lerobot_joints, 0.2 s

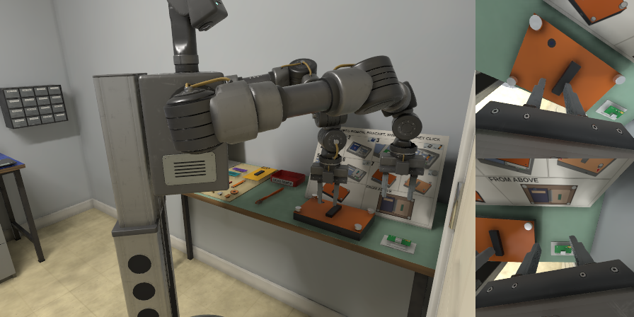R joints 99 -3 -118 52 -72 24 -93, 641 -73 921, 0 0 -100, 86 -50 0, 56. L joints 101 0 -116 98 -62 7 68, 468 21 873, -1 0 -100, 87 -49 0, 36. Torso joints 720. Base. Camera 83 -805 1299, 11 95 -30, 99 -13 -4
{"right_j1.pos": 99.0, "right_j2.pos": -3.5, "right_j3.pos": -118.0, "right_j4.pos": 51.6, "right_j5.pos": -72.3, "right_j6.pos": 24.4, "right_j7.pos": -92.9, "right_grip.pos": 51, "left_j1.pos": 100.5, "left_j2.pos": 0.0, "left_j3.pos": -116.4, "left_j4.pos": 98.4, "left_j5.pos": -62.3, "left_j6.pos": 7.1, "left_j7.pos": 68.2, "left_grip.pos": 33, "t1.pos": 720.4, "forward.pos": 0.0, "left.pos": 0.0, "turn_left.pos": 0.0}

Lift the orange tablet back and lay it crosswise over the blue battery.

{"right_j1.pos": 99.5, "right_j2.pos": -3.5, "right_j3.pos": -117.6, "right_j4.pos": 48.9, "right_j5.pos": -74.2, "right_j6.pos": 25.2, "right_j7.pos": -79.5, "right_grip.pos": 51, "left_j1.pos": 101.9, "left_j2.pos": -1.6, "left_j3.pos": -119.4, "left_j4.pos": 94.0, "left_j5.pos": -59.3, "left_j6.pos": 9.8, "left_j7.pos": 48.8, "left_grip.pos": 33, "t1.pos": 720.6, "forward.pos": 0.0, "left.pos": 0.0, "turn_left.pos": 0.0}
